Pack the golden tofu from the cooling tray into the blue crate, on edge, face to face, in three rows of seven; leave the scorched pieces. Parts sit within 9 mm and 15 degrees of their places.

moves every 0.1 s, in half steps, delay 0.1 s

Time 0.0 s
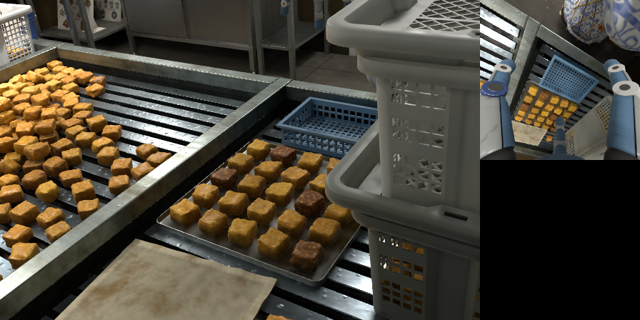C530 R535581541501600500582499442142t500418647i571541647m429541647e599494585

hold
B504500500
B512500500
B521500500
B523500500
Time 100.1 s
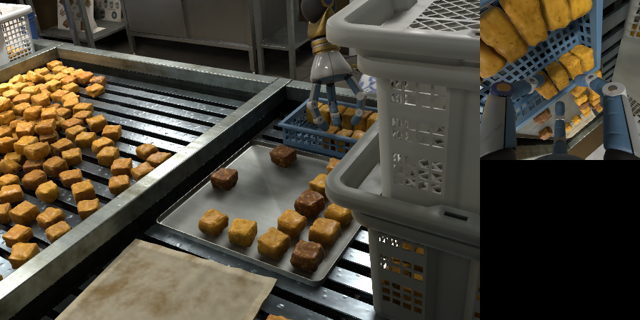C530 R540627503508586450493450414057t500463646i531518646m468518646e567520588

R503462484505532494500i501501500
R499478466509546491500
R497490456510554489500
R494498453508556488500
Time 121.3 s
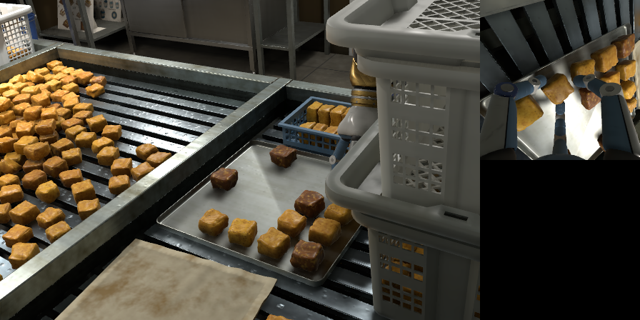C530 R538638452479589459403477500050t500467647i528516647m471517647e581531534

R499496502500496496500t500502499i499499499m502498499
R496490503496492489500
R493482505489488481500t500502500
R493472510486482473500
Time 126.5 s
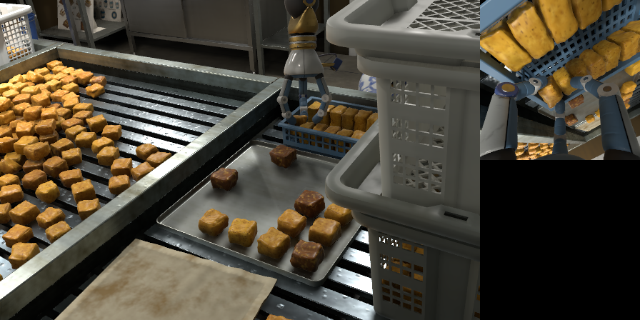C530 R523631516495592461494460408045t500468646i524514646m473516647e571519583

R497496488t500497500i503502500m497501500
R496498489t500495500i506503500m495503500
R500498496i505503501m496502500
R504492502i504502501
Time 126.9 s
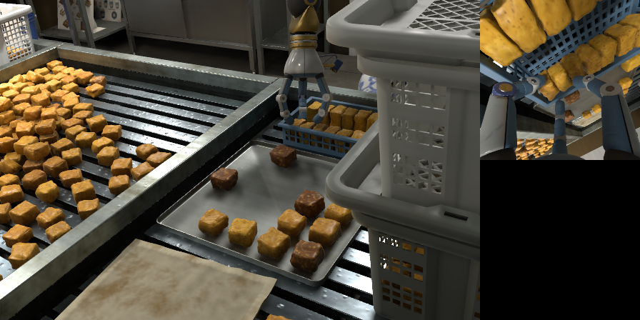C530 R523631514493591459495458409054t500464646i529517646m469518647e570519583

R505472503499498497500
R509454495501496494500i502501500
R519460460503492484500
R533478422506488474500
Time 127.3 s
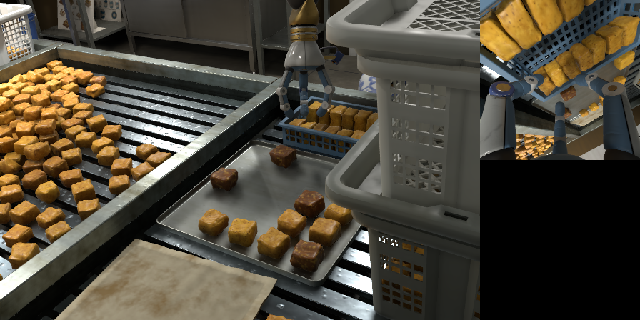C530 R525624513497591459495459409058t500463646i532518647m467519647e573518581

R539492401506488469500
R542498394506488469500
R540504393507488468500
R539508395506490465500
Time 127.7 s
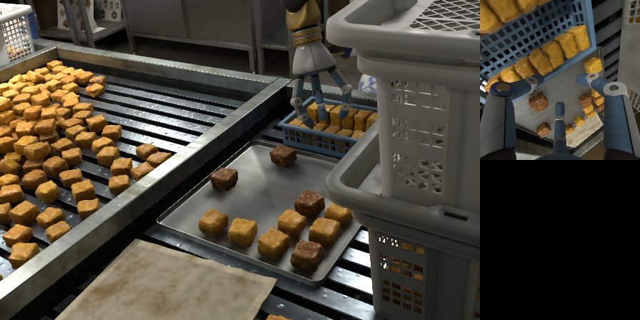C530 R534622491522591465495465406059t500463646i533519646m467519647e555527571

R538520403507492468500
R534530414505492471500
R525530434503496479500
R516526457502498487500
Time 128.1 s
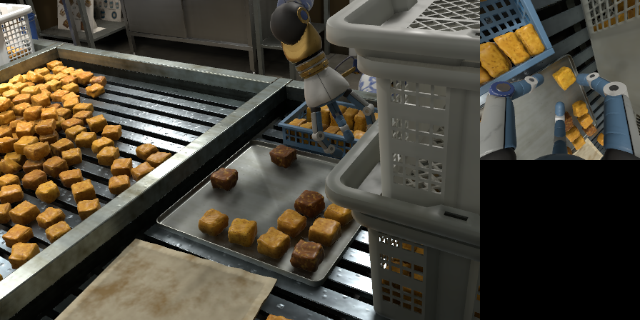C530 R543627471545585472494472404059t500463646i533519646m467519647e542541555

R508514479
R501504494499500497500
hold
hold
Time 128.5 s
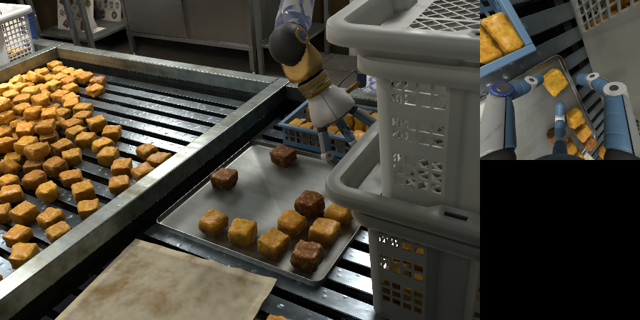C530 R544630466549583473493473404059t500463646i533519646m467519647e540544553

hold
hold
R500498500
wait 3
R500510500
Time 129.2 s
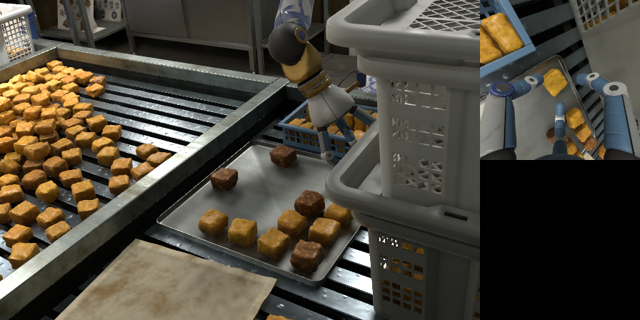C530 R544630466549583473493473404059t500463646i533519646m467519647e541544553

R503524499
R505530498
R506528496
R509520495
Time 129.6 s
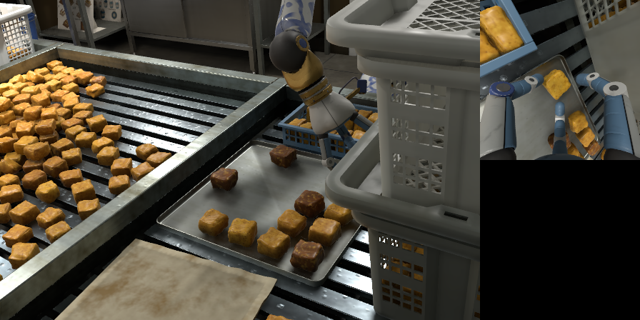C530 R545635466549583473494473404059t500463646i533519646m467519647e539547551

R511514496
R506508496
hold
hold
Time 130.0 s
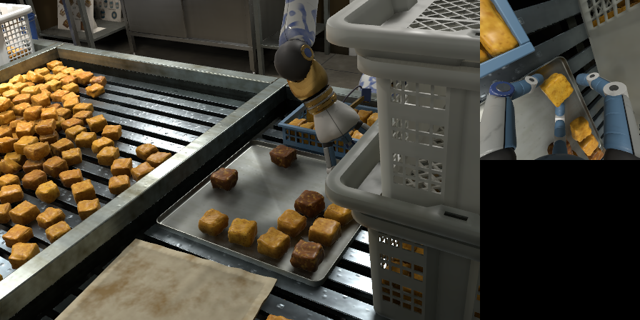C530 R546637465549583473493473404059t500463646i533519646m467519647e539547550

hold
Rt500504500i496498500m505497499
hold
Rt500504500i496498500m505497500
Rt500501500i499499500m501499500
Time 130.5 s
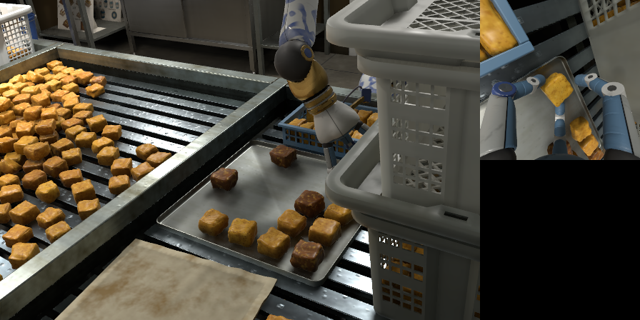C530 R546637465549583473493473404051t500466646i529517646m471517647e539547550

hold
Rt500501500i499499500m502499499
R499488502
R496470503498500499500
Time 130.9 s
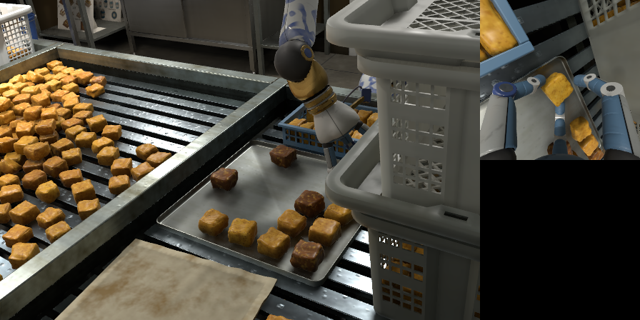C530 R546635465549583473493473404050t500466647i528516646m472517646e539547551

R496448505m501499500
R492426507497500496500e508478526
R501420529494502490500t500502500
R514430564491506482500
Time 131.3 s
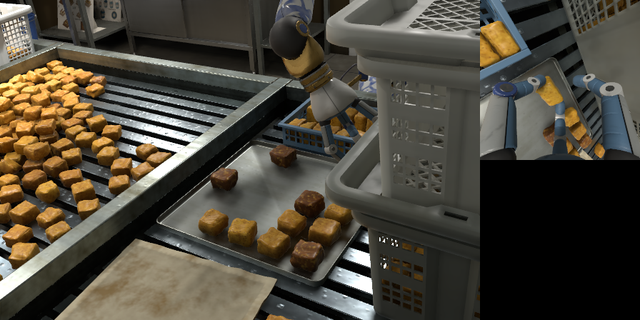C530 R546622468552580470491470405049t500466647i528516646m472517647e541541558

R527452593487506476500m501498500
R533478607484506473500
R534498605484506473500
R531508597487506476500
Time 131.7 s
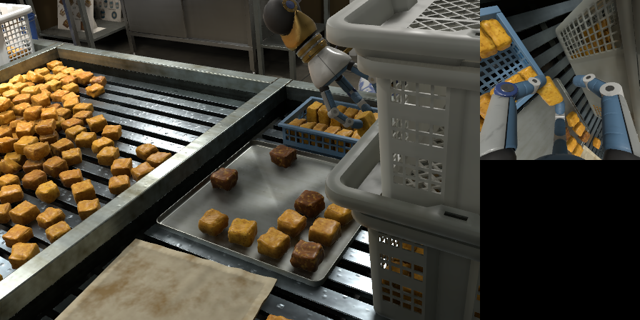C530 R553615489563566458480462410049t500467647i528516646m472516647e544534580

R526510581490504480500
R520508560493502483500
R513506537494502488500
hold
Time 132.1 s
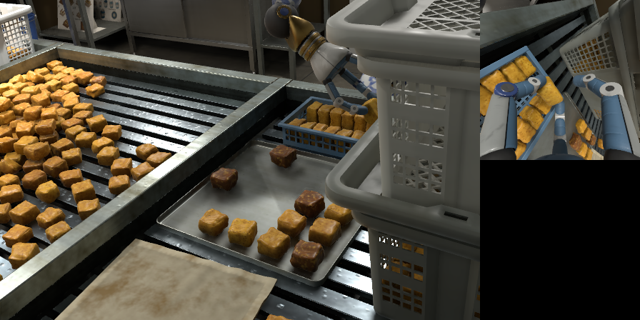C530 R557616503568555452472459413049t500467647i528516646m472516647e545534592

hold
hold
R500500500500498500500
R503500499504498506500t500502499i498499499m503498499
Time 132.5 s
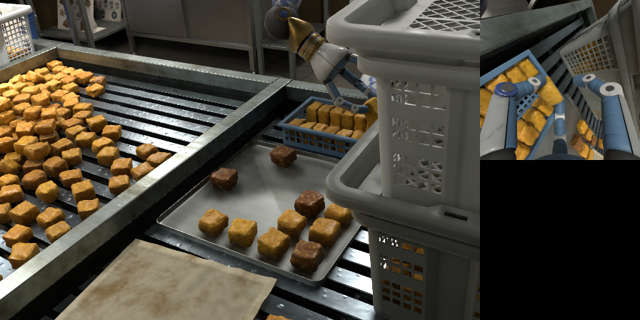C530 R557616503569555452472459413049t500467647i528516646m472516647e545534592

R506504496511500514500t500503499i497499499m504498499
R512506493516500523500i497498499
R513508491519500529500m504497499
R513510491521500530500t500503499m503497499
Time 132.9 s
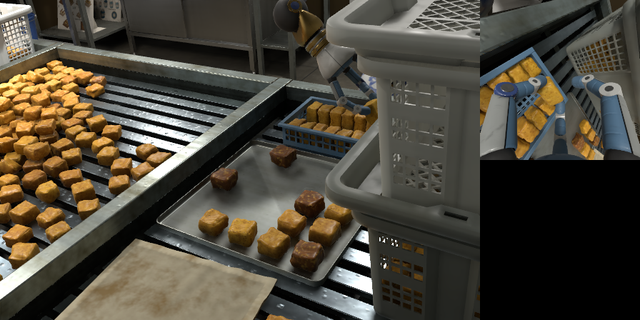C530 R559618502559570459479465409045t500468646i525514645m474516647e554527586

R514510489521500530500
R514514489521500530500
R516518490521500530500
R513520491520500527500
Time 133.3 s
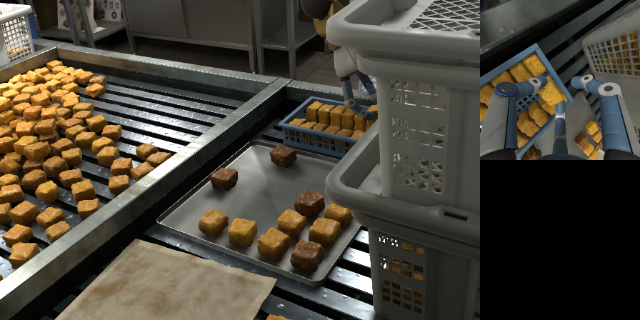C530 R562622500541587472486476404044t500468646i525514645m474516646e566520577

R513524491517500526500
R511524490513500519500
R510522494507500512500
R506516496504500506500
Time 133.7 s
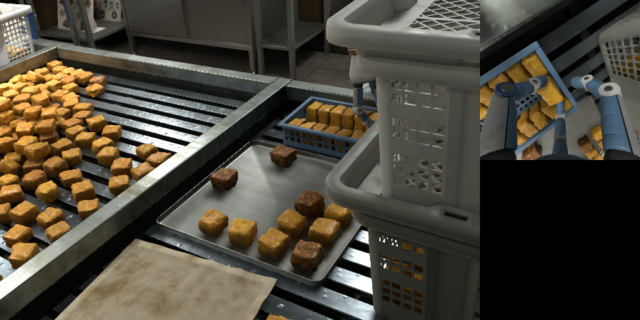C530 R564628498528594482489484402044t500468646i525514645m474516646e570520571

hold
hold
Rm502496499
hold
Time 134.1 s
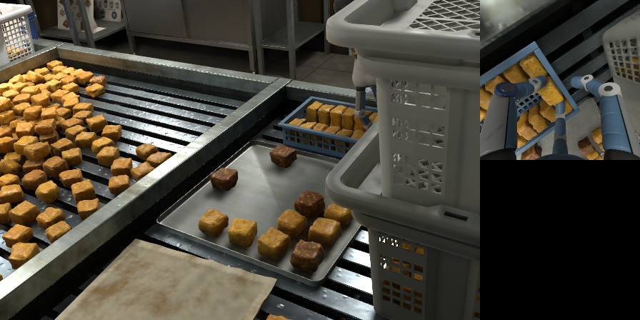C530 R564629498527595482489485402044t500469646i525514645m474516646e570520570

Rt500501500m501498500
Rt500501500m500501500
Rt500499500i501501500m499501500
Rt500498500i502501500m499501500
